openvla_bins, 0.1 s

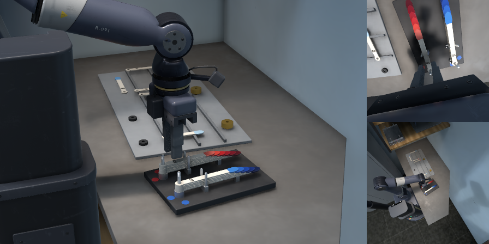R -19 50 1161, 1 90 43, 43 39 -81, 21. Base. Camera 1402, -1 -90 -43

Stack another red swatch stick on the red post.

126 121 135 128 130 129 48 128 128 128
